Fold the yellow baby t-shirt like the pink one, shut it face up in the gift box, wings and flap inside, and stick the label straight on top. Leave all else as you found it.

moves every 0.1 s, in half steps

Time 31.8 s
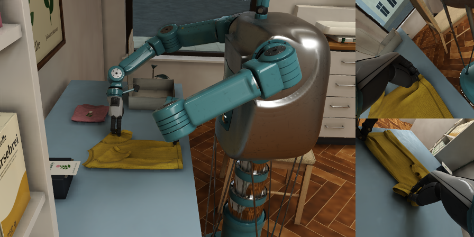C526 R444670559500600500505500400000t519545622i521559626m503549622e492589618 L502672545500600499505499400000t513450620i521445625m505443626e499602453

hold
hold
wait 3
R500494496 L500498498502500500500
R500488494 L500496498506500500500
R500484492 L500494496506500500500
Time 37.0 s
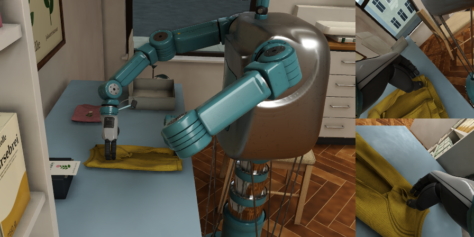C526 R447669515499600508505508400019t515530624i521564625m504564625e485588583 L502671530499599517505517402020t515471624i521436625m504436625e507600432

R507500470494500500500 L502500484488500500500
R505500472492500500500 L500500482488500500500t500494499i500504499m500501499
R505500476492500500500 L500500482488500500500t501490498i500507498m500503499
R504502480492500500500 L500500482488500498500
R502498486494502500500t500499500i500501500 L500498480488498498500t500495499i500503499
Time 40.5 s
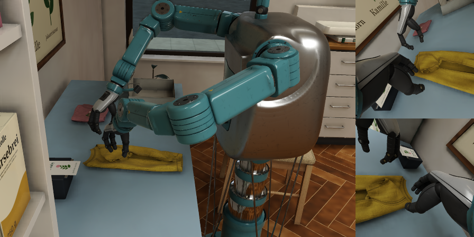C526 R436655536506599492422500438039t515520624i521574625m504574625e484565604 L453655499506599508577500436039t515480624i521426625m504426625e508585422

R478512507496526498500e504544520 L438508515502474498500
R482512504498522498500e504544514 L444510515502478498500
R486514502498518498500 L450512515502482500500
R486518500498516500500 L456516515502486500500
R488518498500514500500 L460520515500488500500
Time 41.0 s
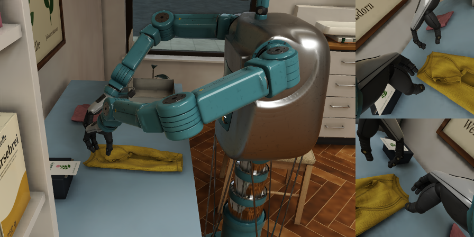C526 R431659537506599488411500454039t515520624i521574625m504574625e485575607 L439658503507599511588500452039t515480624i521426625m504426625e502589432

R488520498500512500500 L462522515500490502500e483510540
R490520496500510500500 L466524515500490502500
R492522496500510500500 L470524513500490500500
R492520496498510500500 L474524513500490500500
R492518496498510500500 L476522513502492502500
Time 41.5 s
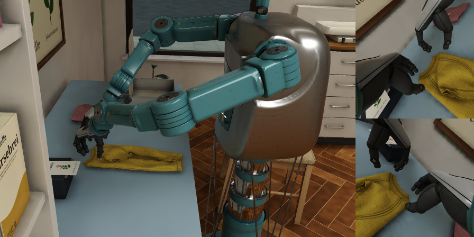C526 R429664536505599487407500463039t515520624i521574625m504574625e485580603 L430664507506599512592499460039t515480624i521426625m504426625e498592443

R494518494500508500500 L480522512502494502500
R496516494500506500500 L486518510500494500500
L492510506
R498502500
L500500502
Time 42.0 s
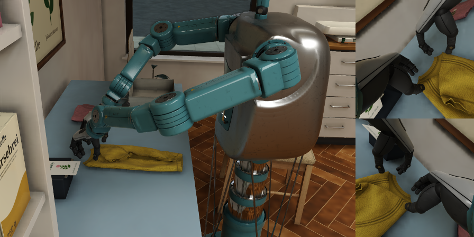C526 R428667536505599487405500468039t515520624i521574625m504574625e485583601 L427667509505599513593500464039t515480624i521426625m504426625e497595448

hold
hold
R504512500502508496500 L502510498498492496500
R506522500502514492500 L502520496498486492500
R504524498502516492500 L502524496498484492500
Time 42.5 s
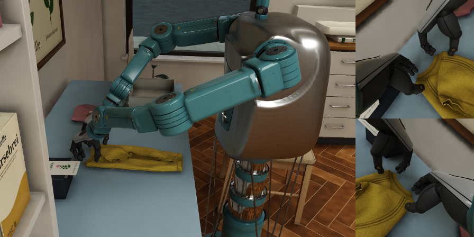C526 R429670535507599487404504474039t515520624i521574625m504574625e485584600 L427670509508599512595496470039t515480624i521426625m504426625e497596449

R500518500502516492500 L502520498498484492500
R502516498 L502516500498490494500
R500514500 L500512500
R500510500 L498510500
R500508500 L500508500
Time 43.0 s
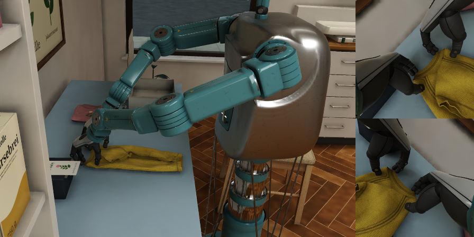C526 R429673535509599487402506479039t515520624i521574625m504574625e485587597 L427673509510599512597493475038t515480624i521426625m504427625e497598452

R502506502 L504508500
R506506502t500502500i500497500m500498500 L506506498t500498500i500503500m500502500
R508506502t501509499i500495500 L508506498t501491499i500506499
R508506502t502520496i499488498m500494499 L508508498t501480496i499512498m500506499
R508506502t503532489i499481494m500489497 L510506498t503469490i499519494m500510497
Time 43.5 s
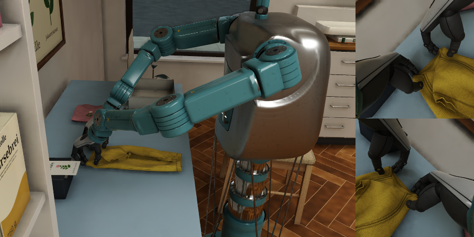C526 R430674535509599488402506479021t516532623i521566624m504570624e485587598 L429674509510599512597494475020t516468622i521435624m504430624e498598451

R508506502t503533486i499478492m500487496 L510506496t503467486i499522492m500513496
R508504502t502524489i500483494m500488497 L508504496t503476489i500517494m500512497
R508500502t502517492 L506502498t502482492i500515495
R508500502t501512495i499488496m500496500e498492502 L506502498t501488495i500513496m500504500
R506502502t500507499i499491498m500498501 L506502498t500493499i499510498m500502501
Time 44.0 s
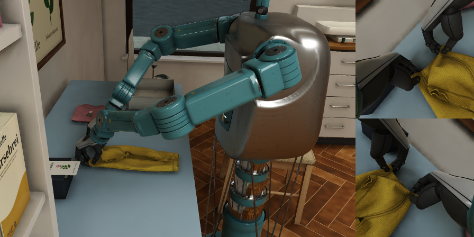C526 R432674536509599488402506479001t517544619i521560623m504560622e485587599 L430674508510599512597493475001t517456619i522440623m504440622e498598450

R504502502t500502500i499493499m500499501 L506502498t499498500i499507498m500501501
R504502502t500505499i500491498m500497500 L506502498t500495499i499510498m500503500
R506502502t501511496i499487496m501495499 L506504498t500489496i499513496m500505499
Rt501515494i499485495m501494499 Lt501485494i499515495m501506498
R504502502t502519492i499482493m501493498 L504504498t502481492i499518493m501507498
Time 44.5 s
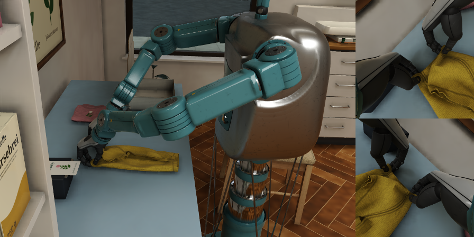C526 R433674536509599487402506479000t517544621i521559625m505558624e485586600 L432674508510599512597493475001t517457621i521440625m504442623e499598448

Rt502522489i499480491m500492497 L504504498t502478489i499521491m501508497
Rt503526486i498477490m500490496 Lt502475486i498523489m500510496
Ri498476489 Lt502474486m500511496
Rt503526485 Li493521491
Rt503527485m501490496 Lt503474486i495522490
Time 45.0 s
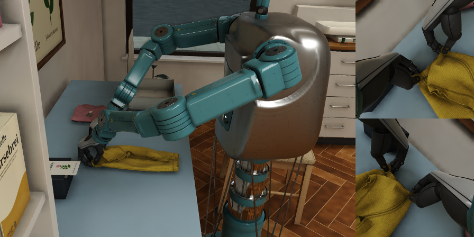C526 R433674536509599487402506479000t516545621i519559625m504556623e486586600 L432674508510599512597493475000t516456621i524442625m504443624e499598448

R500500502t504527485i500476489 L500502498m501511495
R500496502i501475489 L500498498t504473485i496524489
R500488502 L500490496e496486494
R500482502t504528484m500490495 L502482496t505472485i499525488m500511495
R502476502t503526486i500476489 L502476496
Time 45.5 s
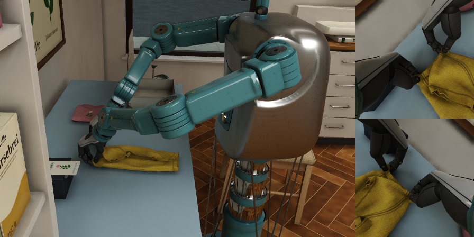C526 R433671536509599487402507479000t516544621i519559625m504555624e485585601 L432671508510599512597493475000t515456621i521442625m504444624e498596447

R502474502t504527486 L500474498m500511495
R502482500t504529484i499475488 L500482498
Rt503526486i498476489m501491496 Lt504474486i499524489m501510495
R500500500t501520491i497481492m500494497 Lt503480491i499519492m500508496
Rt500513495i497485495m500496499 Lt502487495i499514495m500505498
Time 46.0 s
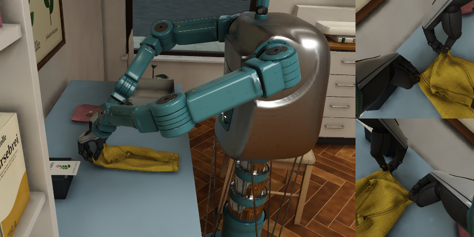C526 R434668536509599487402507479000t516545622i520559626m504554624e485583602 L433668507510599512597493475000t515456622i521442626m504444624e498594445

Rt500511496i499487495m500497499 Lt502490496i500513495
Rt501515494i501483494m501495498 L500500500t502486494i499516494m501506497
Rt501519491i499481492m501494497 Lt503482492i499518493m501508497
Rt500512495i499486495m500496498 Lt502489496i498513495m501505498
hold
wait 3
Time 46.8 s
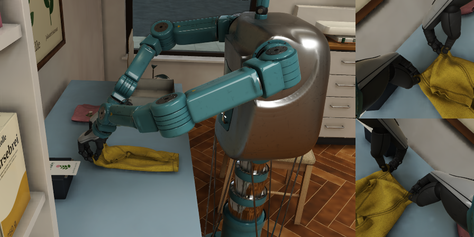C526 R434668536509599487402507479000t517544623i522558626m504554624e485583602 L433668507510599512597493475000t515457622i521443626m504444625e498594445

R500492502 L500492500
R502484502 L502484500500500502500
R502478500500500502500 L502478498
R504476500 L506476498500502502500
R506472500500500502500 L508474498
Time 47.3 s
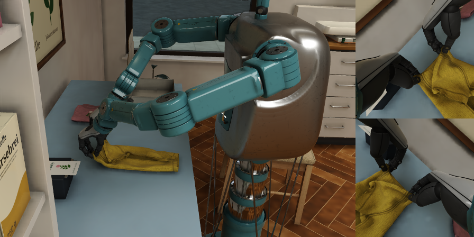C526 R434663536508599487402506479000t517544623i522558626m504554624e485580604 L433664507509599512597495474000t515457622i521443626m504444625e498593443

R510470500500498502500 L510472500500502502500
R512468500500498504500e500476514 L510468500500500504500
R512468500e502474516 L512466498502500504500
R516468500500498502500e502478514 L516466498502502502500
R518464500498498502500e504478518 L520466498500502502500t502486494i499514494m500506497
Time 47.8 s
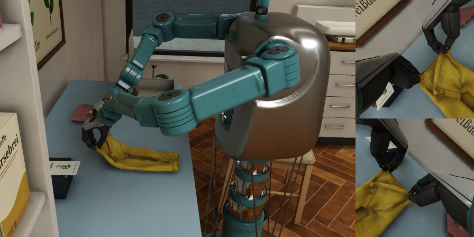C526 R438655536506599487403503478000t517544623i522558626m504554624e485575608 L437655507506599513596497473000t515457622i521442626m504444625e499589438

R524464501498498502500 L526464501500502502500t502487495i499513495m500505497
R528464501500498504500 L530464499500502502500t502488495
R532468501 L532468499502502502500t502486494i499514494m500506497
R534472501500498502500 L532472499502502504500t502487495i499513495m500505498
R536476501500498502500 L534476499t502486495i499514495m501506498
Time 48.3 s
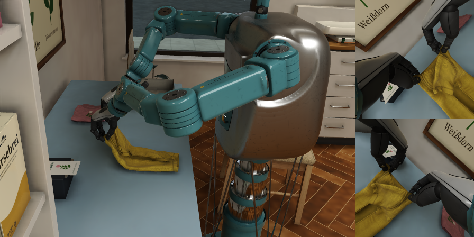C526 R446646536503599486403500476000t517544623i522558626m504554624e487570613 L445647507503599513596501472000t515457622i521442626m504444625e502586431

R536480499498498504500 L534480499500502504500t502487495m501505498e508488480
R534482499498498504500 L536482499500504504500t502486494m501506497
R536486499500496504500e504490512 L536486499502504502500t502488495m500506497
R536488501e504492510 L536488501502502502500t502484493i499516493m500507496
R534490501500498502500e504496510 L534492499500502502500t502488495i499514494m500506497
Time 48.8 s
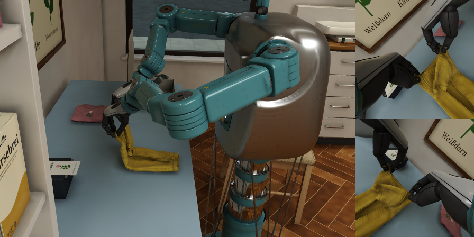C526 R455642536500599486404496474000t517544623i522558626m504554624e488569617 L454642507500599514595504470000t515456623i521442626m504445625e505584426

R530494501498498502500e504498508 L530492499500502502500
R526496501498498502500 L526496499502502502500i500514495
R516498500 L516498500
L506500500
hold
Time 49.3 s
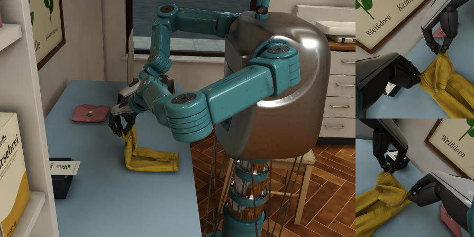C526 R459641536499599485404495473000t517544623i522558626m504554624e489569618 L458642507499599515595506469000t516457623i522443626m504445625e507585423

hold
hold
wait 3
R510500500500500502500 L510500500
R520500498500498504500 L520500498500502502500
R526502499500498504500 L526502499500502504500
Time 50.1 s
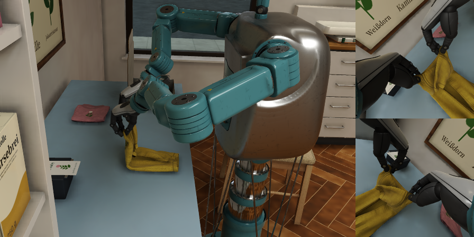C526 R461641536498599485404493473000t517544623i522558626m504554624e489569619 L460642507499599515595506468000t516457623i522443626m504445625e508585423

R528504499500498504500 L530504499502502504500
R532506501498498504500 L534506499502502504500
R536506501498498504500 L536506497502502506500
R540508499498496504500e500512500 L538508497502504506500
R542510499500496506500 L540510497502504504500
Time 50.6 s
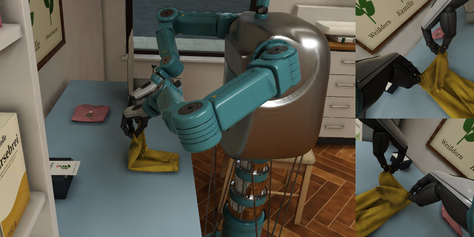C526 R470643535494598483405489471000t517544623i522558626m504554624e489573619 L469643506494598517594511466000t516457623i522443626m504445625e512588419

R544514499500496506500 L542514497502504504500e518512486
R546516499498496506500 L546518499502504506500e520514488
R546522499498496506500 L548524499502504506500
R548528499498496506500 L548528497502506506500
R546530499498494506500 L546530497502506506500
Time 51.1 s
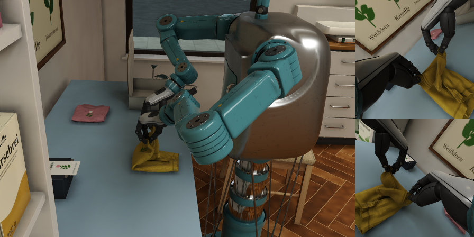C526 R481648535489598481407483467000t517544623i522558626m504554624e490581618 L481648506490598519591517463000t516457623i522443626m504445625e518594415

R544530499498494506500e504538492 L544530499502506506500
R540530499498494504500e504534490 L540530497502504504500
R536532499498496504500e504534490 L536530497502504504500
R532530499498496504500 L532530497502506504500
R528530499498494504500 L528530499502506504500
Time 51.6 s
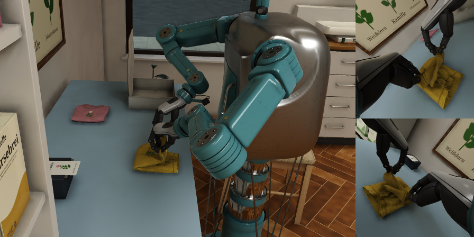C526 R491656534486597479409478464000t517544623i522558626m504554624e491590616 L491656505486597521589521459000t516457623i522443626m504445625e525600413

R524528501498494504500 L524528499502504504500
R522526501498496504500e514534502 L522528499502504504500
R518524500500498504500e516536504 L518526498
R516522500500498502500e518534506 L516522498500502502500
R512520500500498502500 L512518500500502502500
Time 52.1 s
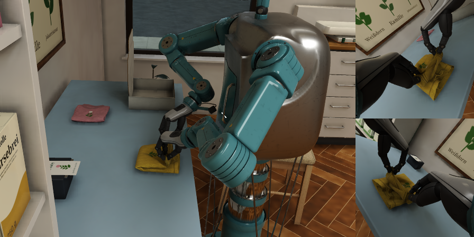C526 R497662534483596477411475461000t518544623i522558626m504554624e495599616 L496663505484596523587525457000t516457623i522443626m504445625e530604412

R510518500 L510518500
R508516500500498502500 L508516498502502500500
R506512500e512516508 L506514498502502500500
R504508500
L502502500
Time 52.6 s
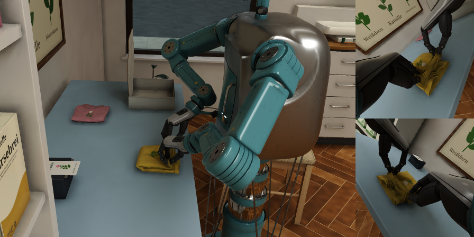C526 R499666534482596477412474460000t518544623i522558626m504554624e497603617 L498666505484596524586526456000t516457623i522443626m504445625e532606412

hold
hold
hold
R496498500502500492500 L496498500496500494500i498513495m501505498
R492496500506500484500t499507497i498489496m501498499 L492496502492500486500t501492497i498510496m501503498e466482509
R492496500508500480500t498495500i499499498m501505500 L492496502490500480500t500505500i499500498m501496499
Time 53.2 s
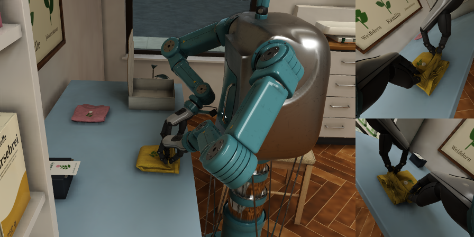C526 R498666534488597479411480459000t517544623i522559626m504554624e496601617 L497666505488597522587521455000t516457623i522443626m504445625e529605413

R494498500510500480500t498487502i499504499m500509501 L494498502488500480500t499512502i499495499m500492500
R500498498511498478500t498486502i499506500m500510501 L500500502489502478500t499514502i499494500m500492501
R504500496513496476500t498488501i499506500 L504500502487504476500t499512501i499494500m500493501
R508500496513494474500t499495500i500503500m500503500e480466486 L510500502487504474500t500505500i500497500m500498500
R512500498513494474500t500499500e480466484 L512500502487504476500t500501500i500499500
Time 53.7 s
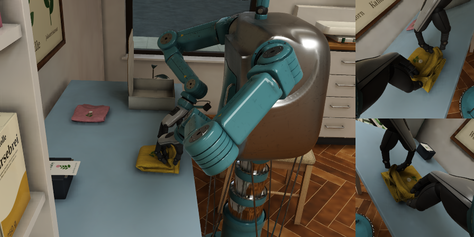C526 R499666534508599489410503456020t515529624i521564625m504564625e492594615 L499666505509599510588497453020t515471624i521436625m504436625e519599417

R516500498511496478500i500499500m500499500 L514500502488504480500
R518500498508496482500i500499500 L516500502490504482500t500499500
R518500496508496484500 L518500502492504484500i500501500
R518500496508496484500 L520500500492504486500
R518500498508496486500 L520500500490504486500
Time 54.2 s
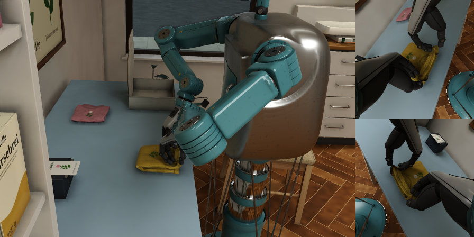C526 R504666533525597498414521454019t515529624i521563625m504563625e489590611 L504666505525597501584479451019t515471624i521436625m504436625e514596420

R520500498508496486500 L520500502490504486500
R518502498508496484500 L518502502490504486500e480488518
R516502498508496484500 L514502500492504484500
R512500498508496486500 L510502500492504484500
R508498498508496486500t500499500i500501500m500501500 L510500502492504486500t500501500i500499500m500499500
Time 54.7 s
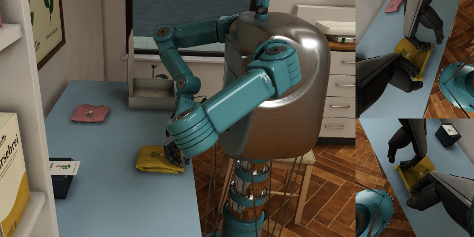C526 R510666533538592506419536453019t515529624i521563625m504563625e488588608 L508666505538592492578463450019t515470624i521437625m504436625e509594425

R504492498506498488500 L506490502494502490500
R504484500504500492500t500498500i500502500m500502500 L504482500496500494500t500502500i500498500m500498500
R502476500502500496500t500499500e494478494 L502474500496500496500
R500468498502500498500t500498500i500503500m500503500 L500470500t500502500i500497500m500498500
R498468500500502502500 L496468500500500500500
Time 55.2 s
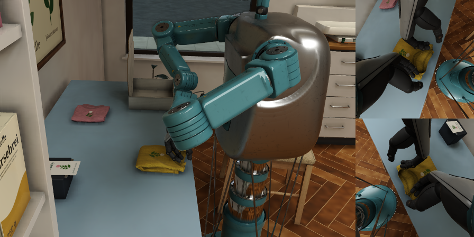C526 R510661533544589510422543454023t515528624i521566625m504566625e486583606 L510661505543589488576457451023t515472624i521434625m504434625e506591426

R492470502498502506500t500498500i500503500m500503500 L492470500504498504500t500502500i500497500m500497500
R484472502496502508500t500498500 L484470500504496508500
R476470501494504508500t500497500i500502500m500502500 L476470499504496508500t501503500i500498500m500497500
R470470501494504508500i500502500m500502500 L470470499506496508500i500498500
R468472501496502508500 L468472499506498508500
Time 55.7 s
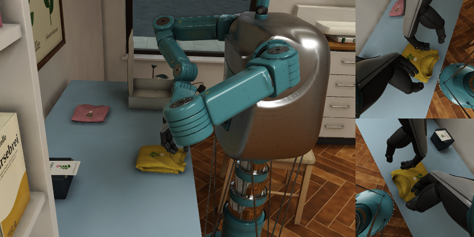C526 R506653534538592505419536455030t515525624i521569625m504569625e486578610 L505653505538592493579463451030t515475624i521431625m504430625e507587424

R478482499 L478482499t500501500
R492494500
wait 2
R500500500
hold
R496500500500502500500t500499500i500501500m500501500 L498500500500498500500t500501500i500499500m500499500
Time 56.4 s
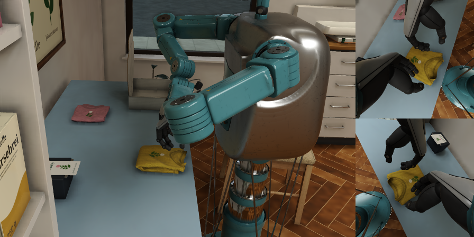C526 R503651534536593504418534454031t515524624i521570625m504570625e486576611 L502651505536593494580466451031t515476624i521430625m504430625e507585423

R482502500498506500500 L482502502502494500500
R464504497496508500500t500497500i500502500m500502500e504496510 L464506503506492500500t500503500i500498500m500497500e498496500
R450508497494510500500m500502500e504498512 L452508505508488500500i500498500m500498500
R444510497492514500500t501497500i500502500m500502500e506502514 L446510503508486500500t500503500i500497500m500497500
R444512495490516502500t501497500i500503500m500503500 L444512503508484500500t500503500
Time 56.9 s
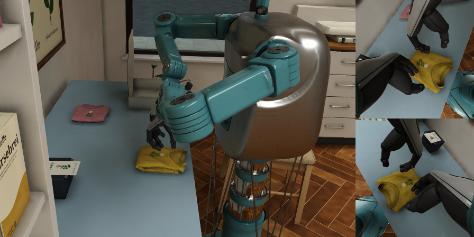C526 R493652533537593498414533460036t515521624i521572625m504572625e487576613 L493652506537593501584468457036t515479624i521427625m504427625e507585423

R444514497490516502500 L444514503508484502500i500497500m500498500
R448518499492516500500t500497500i500503500m500503500 L450518503508482502500t500503500m500497500
R452520499492516502500 L454520501508484502500i500498500m500498500
R458526497496512502500 L458526499504488500500
R462530499500508500500 L462530499500490500500
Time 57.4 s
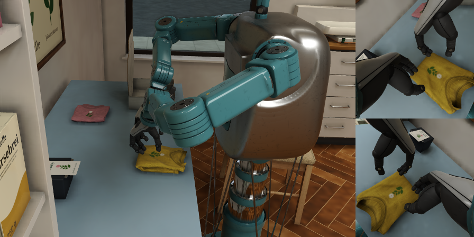C526 R480657532534593486409529470043t515518624i521576625m504576625e488581615 L479657507535593512590470467043t515482624i521424625m504424625e507589425

R468534499502508500500 L468534501498492500500
R474538501502508500500e496514486 L472536501498494502500
R482536502 L480536500498496502500
R488530500500504502500 L490532498498496500500
R494526500 L496526500
